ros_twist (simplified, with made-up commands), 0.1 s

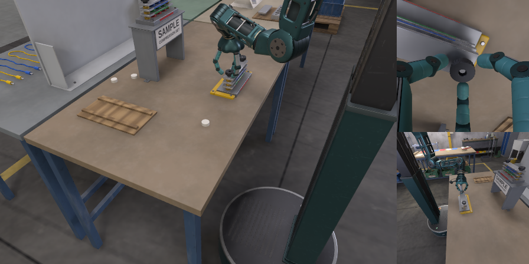R 350 -188 902, -1 1 -100, 15 99 0, 45, tips 0 -31 152, 27 15 152, -27 15 152. Base. Camera -4 763 1442, 36 -67 -65, -89 -45 -2

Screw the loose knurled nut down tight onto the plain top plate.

twist: {linear: {x: 0.001, y: 0.001, z: 0.004}, angular: {x: -0.03, y: -0.01, z: 2.02}}
gripper: {position: 0.037}
thumb: {thumb_x: 0.000, thumb_y: 0.000, thumb_z: 0.000}
index: {index_x: 0.000, index_y: 0.000, index_z: 0.000}
middle: {middle_x: 0.000, middle_y: 0.000, middle_z: 0.000}
cmd_vel: {linear: {x: 0.000, y: 0.000}, angular: {z: 0.00}}
